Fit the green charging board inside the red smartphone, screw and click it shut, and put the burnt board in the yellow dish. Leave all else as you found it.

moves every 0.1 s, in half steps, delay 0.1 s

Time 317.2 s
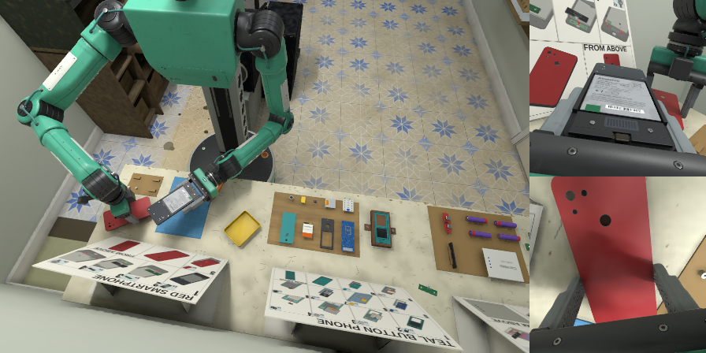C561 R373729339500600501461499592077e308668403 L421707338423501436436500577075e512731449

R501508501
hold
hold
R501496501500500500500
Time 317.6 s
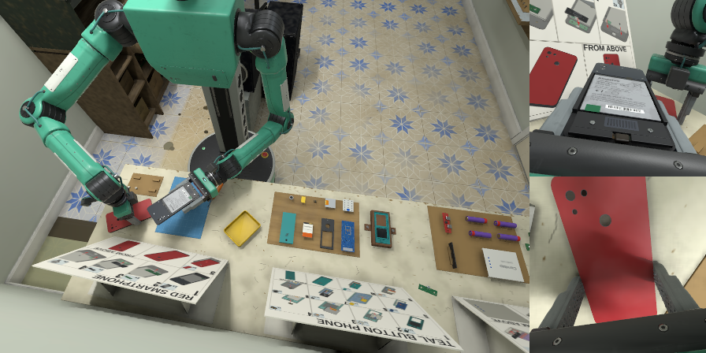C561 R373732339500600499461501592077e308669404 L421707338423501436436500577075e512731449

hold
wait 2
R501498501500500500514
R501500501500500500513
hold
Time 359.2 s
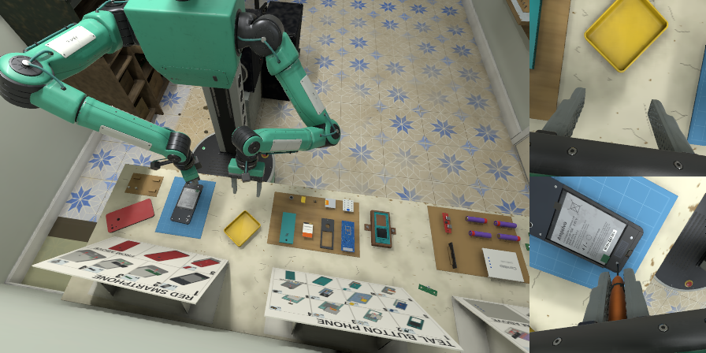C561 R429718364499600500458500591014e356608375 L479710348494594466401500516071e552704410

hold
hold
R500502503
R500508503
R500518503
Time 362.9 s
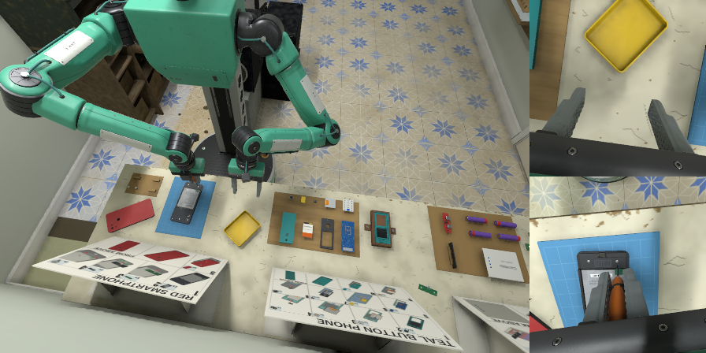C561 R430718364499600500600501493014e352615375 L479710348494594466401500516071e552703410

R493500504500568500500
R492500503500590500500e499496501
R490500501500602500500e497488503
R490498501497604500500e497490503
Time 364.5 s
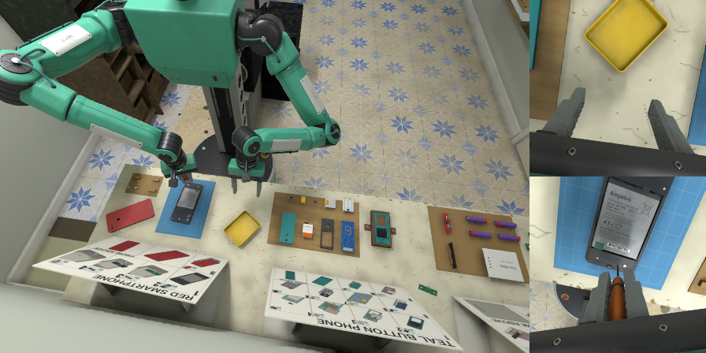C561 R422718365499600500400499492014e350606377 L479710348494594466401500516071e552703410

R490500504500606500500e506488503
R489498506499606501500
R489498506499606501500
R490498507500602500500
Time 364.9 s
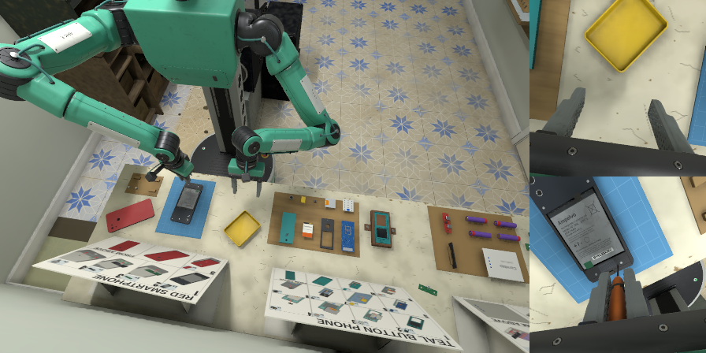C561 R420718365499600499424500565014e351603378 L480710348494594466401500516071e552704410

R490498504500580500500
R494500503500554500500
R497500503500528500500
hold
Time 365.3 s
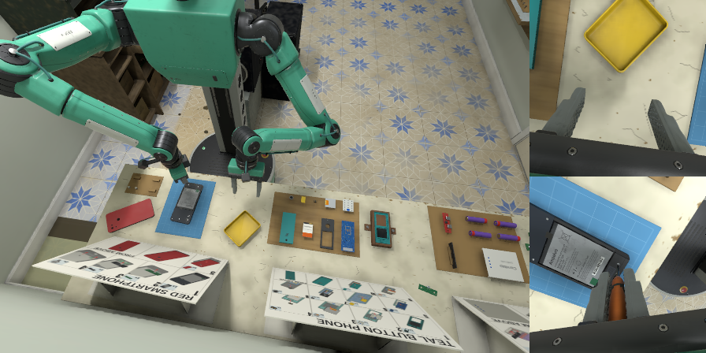C561 R419718366500600500457500590014e351602378 L479710348494594466401500516071e552704410

hold
R501504504
R504510504
R503518503
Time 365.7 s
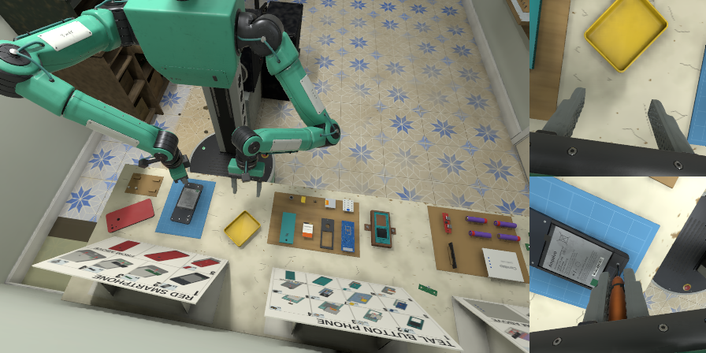C561 R420719366500600500459500591014e352602378 L479710348494594466401500516071e552704410

R499524501
R497532503
R497540503500492500500e494544489
R496542501501450499500e486558489
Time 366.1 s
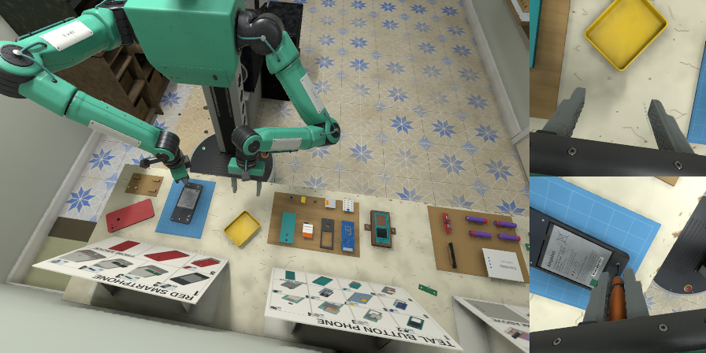C561 R420719366499600499458501591014e352603377 L479710349494594466401500516071e552703410

R496542501503414497500
R496542501501432499500
hold
hold
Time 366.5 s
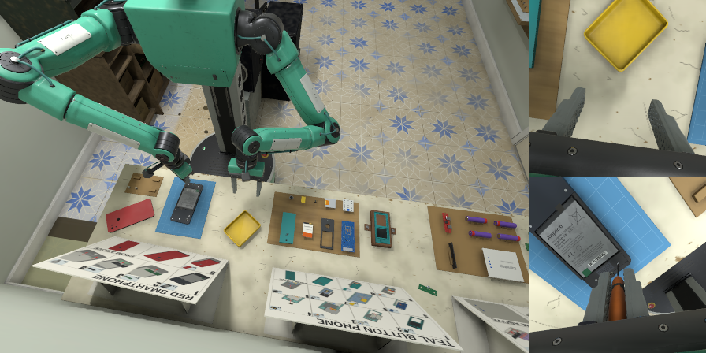C561 R420719366499600500424500565014e349607377 L479710349494594466401500516071e552703410

hold
R493544504501450499500
R493544504501400499500e499532493
R493544504501380499500e501528493
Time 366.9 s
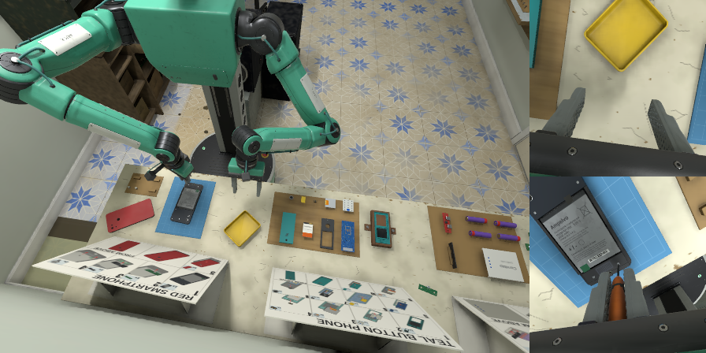C561 R420719366500600500406500535014e348608377 L479710349494594466401500516071e552704410

R494544506500378500500e506530491
R493544504500378500500e500532492
R490544504501378499500e506532491
R492544503503378500500
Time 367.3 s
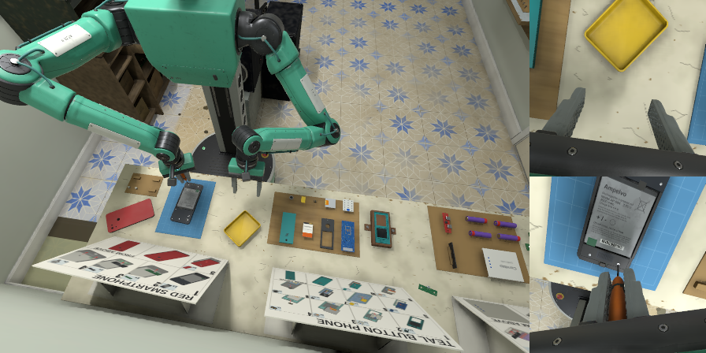C561 R420719366500600499414500449014e347609377 L480710349494594466401500516071e552704410

R493544501501378501500
R496538501500378500500e508528491
R496532501500378500500e507524493
R496532501500378500500e503522494
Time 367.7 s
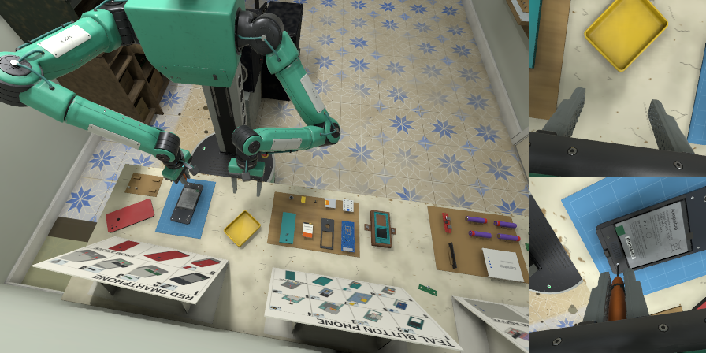C561 R420719366499600500474500403014e347609377 L479710349494594466401500516071e552704410

R496532501500380497500e503526494
R496532501500380497500e503522494
R496532501499378499500
R496532501499378499500
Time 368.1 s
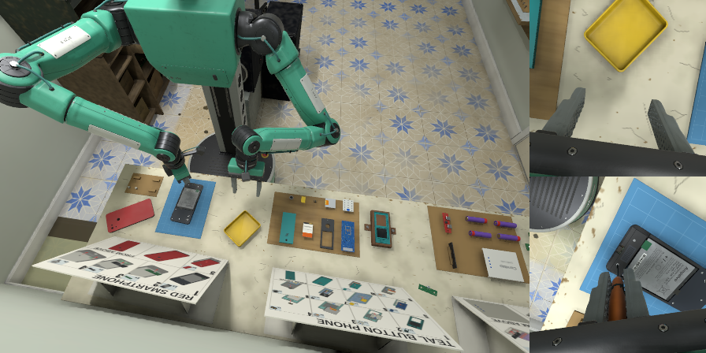C561 R420719366499600500567501425014e347610377 L479710349494594466401500516071e552704410

R496532501500378497500e499522496
R496532501500378497500e499522496
R496532501499378499500e503522494
R497532503500378500500e504524493
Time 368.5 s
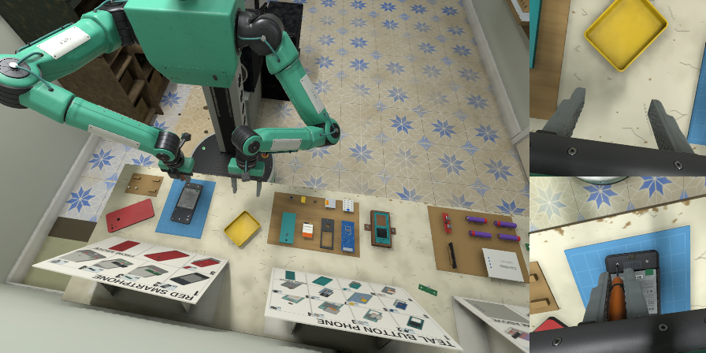C561 R420719366499600500600501505014e346611377 L479710349494594466401500516071e552704409

R497532503501378499500e503522494
R497532503501378499500e503524494
R497528503500386497500e501522496
R497514503500426497500
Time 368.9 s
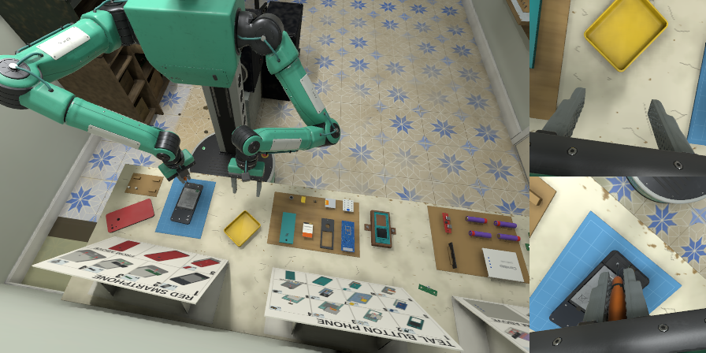C561 R420719366499600499561501579014e346611377 L479710348494594466401500516071e552704410

R499498501501480499500
R501492501500544500500
R501488501499592501500e508488500
R501490504499614501500e508486500
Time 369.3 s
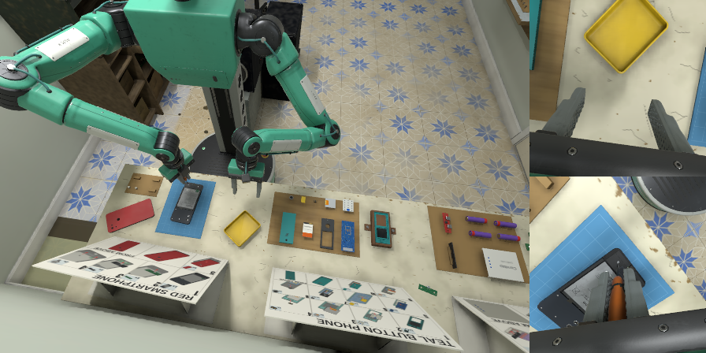C561 R420719366499600500570501571014e345611377 L479710348494594466401500515071e552704409

R501496504500620500500e506492500
R500500503500622500500
R499500499500622500500
R499500499499620501500e507494499
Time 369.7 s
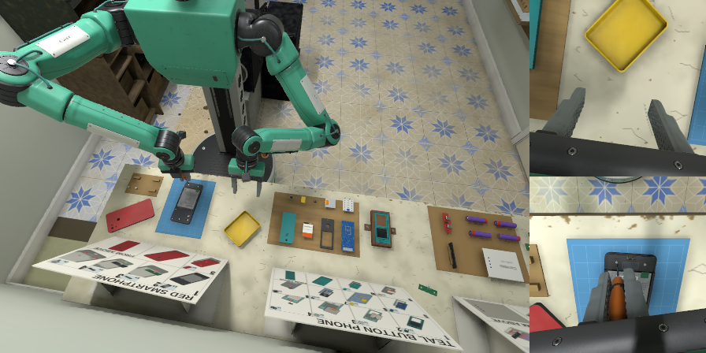C561 R420718366499600500600501491014e347608377 L479710348494594466401500516071e552704409

R499500501499620501500
R499500501499620501500e508488500
R499500501499622499500
R499498501499622499500e510488501
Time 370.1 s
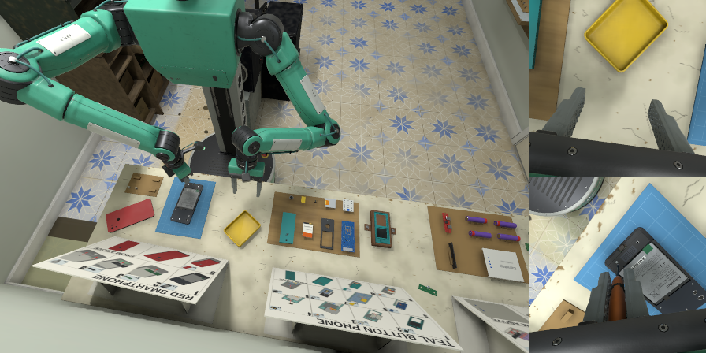C561 R420718366499600500556501417014e348606377 L479710348494594466401500516071e552704410

R496498501499620501500
R497500500499620501500
R499500501500620500500
R497500503500620500500e493510499
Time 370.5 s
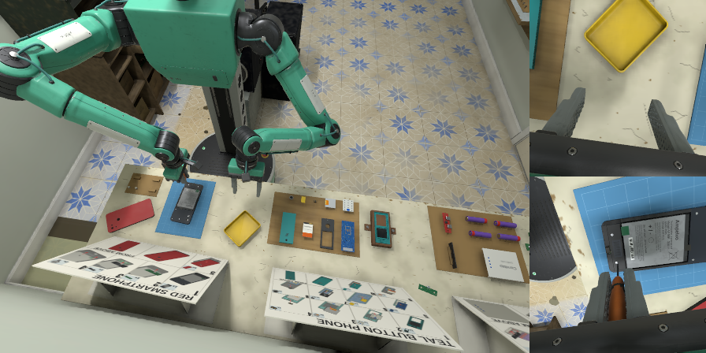C561 R420718365499600500471500404014e350603378 L479710348494594466401500516071e552704410

R496498501499622501500
R496500501499622501500
R497500503499620501500
R499500504500620500500
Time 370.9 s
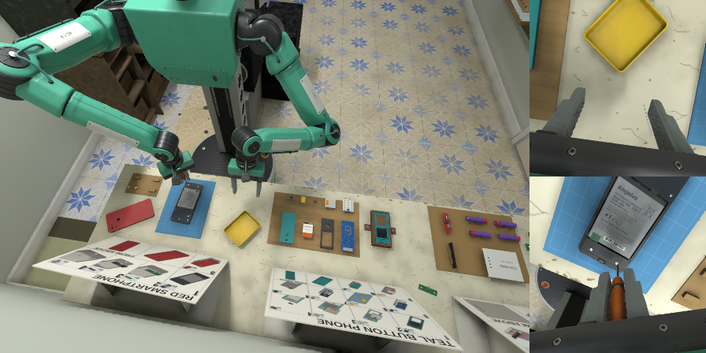C561 R420718365500600500407499463014e350603378 L479710348494594466401500516071e552703410

R499498504500620500500e487516499
R497498503499620501500
R497500503499622501500
R499498504500622500500
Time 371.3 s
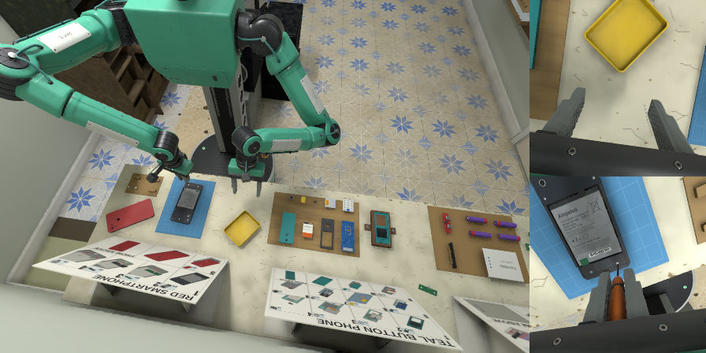C561 R420718366500600499418500558014e350603378 L479710348494594466401500516071e552703410

R499498504500614500500
R497498503500574500500
R500500503500530500500
hold
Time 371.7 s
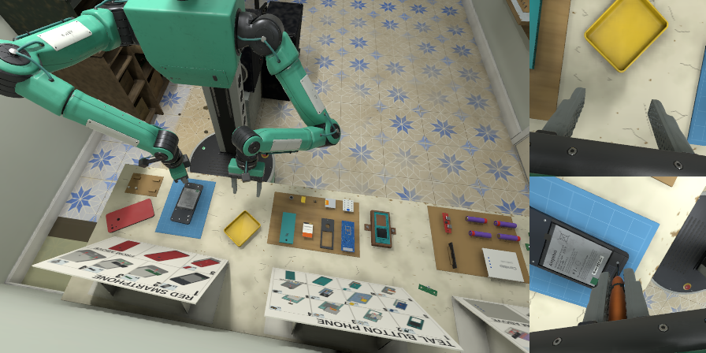C561 R420718366500600500461500592014e351602378 L479710348494594466401500516071e552703410

hold
R499498501
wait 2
R497504503
R497510503
R500516503
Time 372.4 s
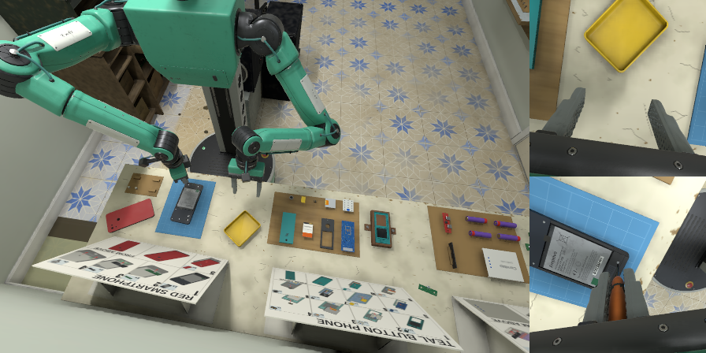C561 R420718366500600500462500592014e351602378 L479710348494594466401500516071e552703410

R499520501500492500500
R499526501500450500500
R499530501501406499500e477554492
R497532503501384499500e477556492
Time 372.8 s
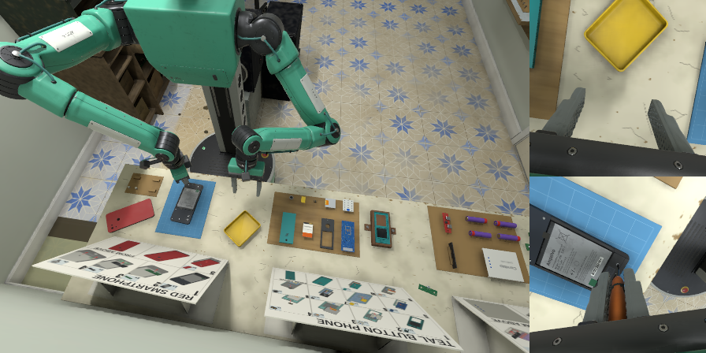C561 R420719366499600500449500586014e351604377 L479710349494594466401500516071e552703410

R496532501501380496500e483542494
R496532501500378497500
R497532503501378499500
R497532503500378500500e504528493
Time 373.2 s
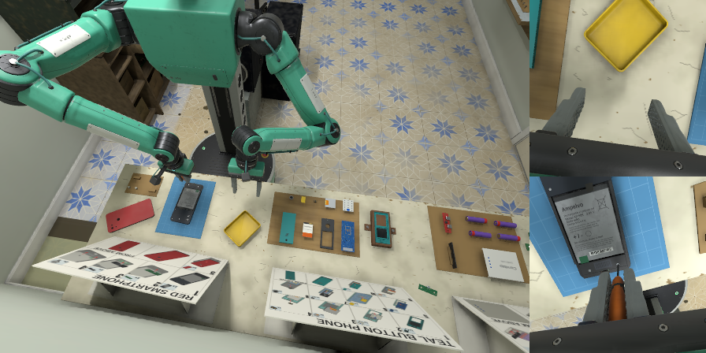C561 R420719366500600500401500517014e347609377 L479710349494594466401500516071e552704410

R497532503501378499500e500524494
R497532503501378499500e500524494
R497532503501378499500e500524494
R497532503500378497500e500524494
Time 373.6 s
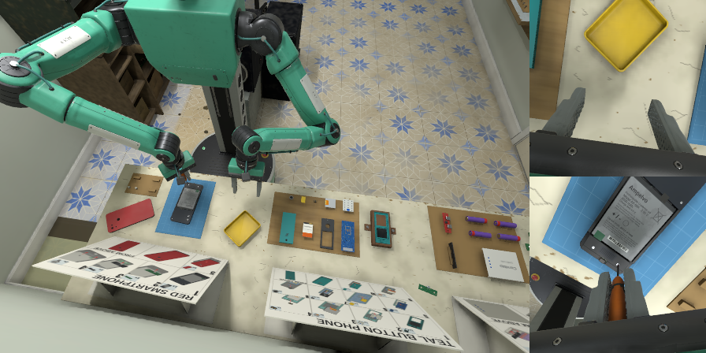C561 R420719366499600500433499426014e347610377 L479710349494594466401500516071e552704410

R496532501500378497500e500524494
R496532501501378499500e500524494
R496532501500380500500e503524494
R496532501499378499500e503524494
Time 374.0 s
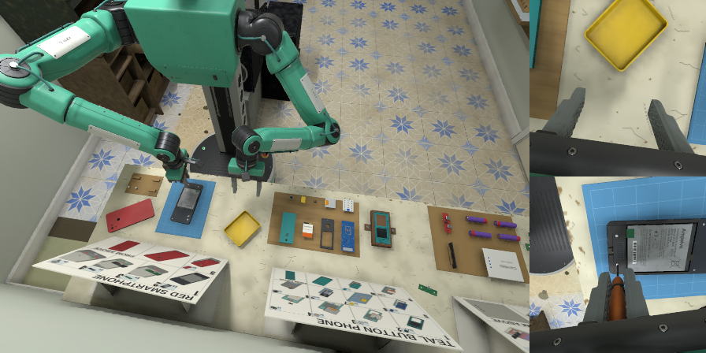C561 R420719366499600500504500400014e346611377 L479710349494594466401500516071e552704410

R496532501500378497500e503524494
R496532501500378497500e506522494
R496532501499378499500
R496532501499378499500
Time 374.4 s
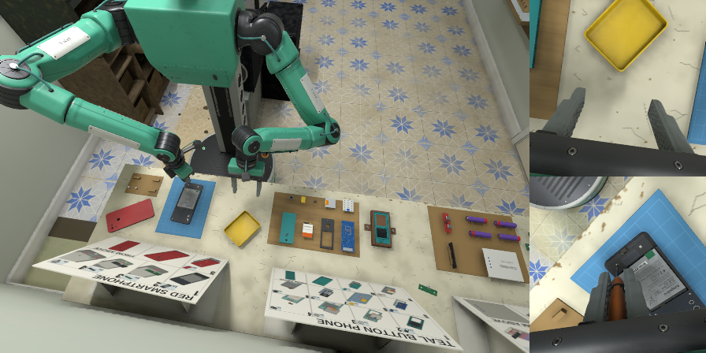C561 R420719366500600500586501449014e346611377 L479710349494594466401500516071e552703410

R496532501499378499500
R496532501499378499500e501520496
R496532501500378497500e504516496
R496532501501378499500
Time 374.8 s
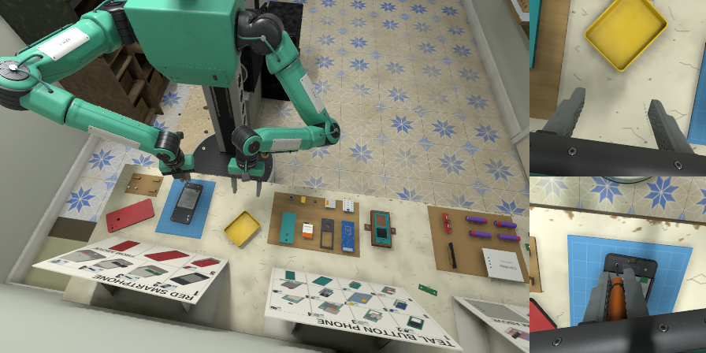C561 R420719366499600500594501534015e345612377 L479710349494594466401500516071e552704410

R496528501500388500500
R497514503499428499500
R499498501499480499500
R499490501500544500500e504488501
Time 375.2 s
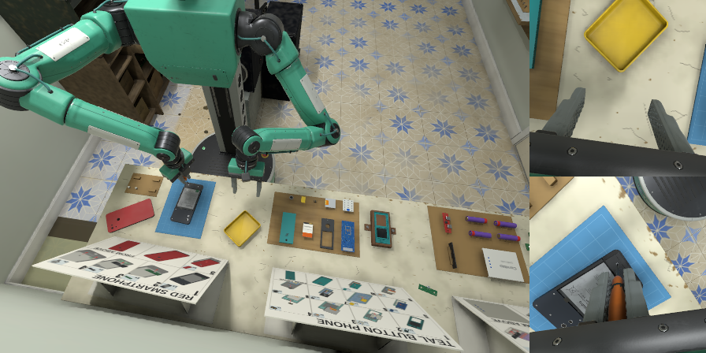C561 R420719366499600500556501583014e344612377 L479710348494594466401500516071e552704410

R500488503500594500500e507484501
R501492504499616501500
R500498503499618501500
R500498500500620500500e503494500
